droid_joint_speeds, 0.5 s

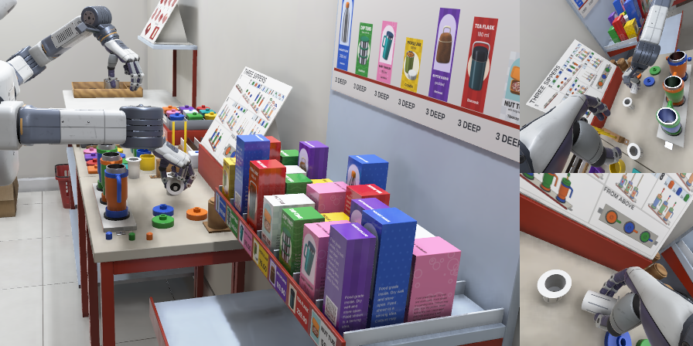R joints 90 10 -100 96 52 -82 107, 552 68 913, 1 12 -99, 98 -21 -2, 32, tips 15 22 124, 24 68 126, 7 69 125, -9 40 58, -21 40 52. L joints 100 79 -65 116 108 -84 1, 434 309 1163, 0 0 -100, -76 65 0, 58, tips 15 -10 125, 24 -83 125, 6 -83 126, -10 -40 66, -21 -39 60. Torso joints 668. Base. Camera 228 -1577 1471, 32 90 -29, 95 -32 5

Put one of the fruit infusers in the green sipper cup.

[0.16, -0.23, -0.21, -0.24, 0.04, -0.07, -0.55, 0.82, 0.000, 0.000, 0.000, 0.000, 0.000, 0.000, 0.000, 0.000, 0.000, -0.002, 0.001, -0.001, 0.000, 0.000, 0.000, 0.01, -0.01, 0.01, -0.01, 0.00, -0.01, 0.01, 0.40, 0.000, 0.000, 0.000, 0.000, 0.000, 0.000, 0.000, 0.000, 0.000, 0.000, 0.000, 0.000, 0.000, 0.000, 0.000, -0.005, 0.000, 0.000, 0.000]
